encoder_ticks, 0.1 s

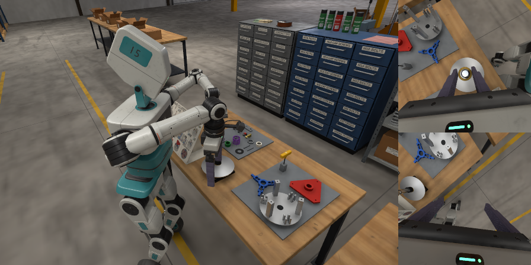R joints 140 41 -118 90 -54 98 -138, 446 -243 1185, 0 0 -100, 0 -100 0, 128. L joints 110 70 -102 132 -79 66 -3, 376 175 1017, 18 -38 -91, -90 -44 0, 43. Torso joints 383. Base. Camera 583 -875 1789, -24 80 -56, 97 26 -5
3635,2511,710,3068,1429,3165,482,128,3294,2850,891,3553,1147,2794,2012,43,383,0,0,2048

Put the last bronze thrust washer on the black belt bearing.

3636,2511,710,3068,1429,3165,482,128,3257,2853,871,3562,1097,2761,2020,32,383,0,0,2048
